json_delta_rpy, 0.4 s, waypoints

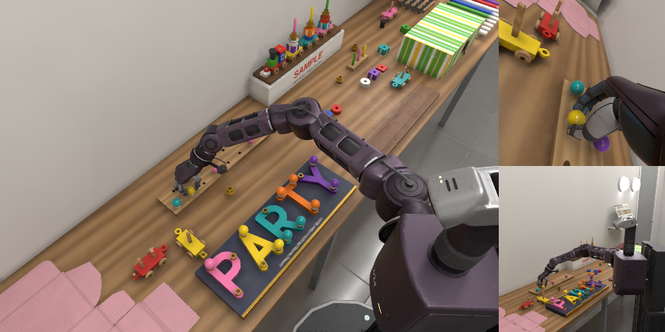R 581 -370 43, 0 0 -100, 90 44 0, 21, tips 13 20 105, 20 53 106, 5 54 106, -8 34 55, -18 33 50. Base. Camera 370 271 994, 3 -61 -79, -100 -4 -1

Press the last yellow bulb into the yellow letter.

{"arm": {"position": {"x": -5.6, "y": 4.9, "z": 42.1}, "rotation": {"roll": 0.1, "pitch": 0.1, "yaw": 1.5}, "grip": 0.04, "thumb": {"thumb_x": 1.1, "thumb_y": 17.3, "thumb_z": -5.0}, "index": {"index_x": -0.9, "index_y": -7.1, "index_z": -2.2}, "middle": {"middle_x": -0.4, "middle_y": -7.0, "middle_z": -3.1}, "ring": {"ring_x": 0.0, "ring_y": 0.0, "ring_z": -2.0}, "little": {"little_x": 0.5, "little_y": 0.0, "little_z": -1.5}}, "base": {"forward": -0.1, "left": -0.1, "turn_left": 0.0}}
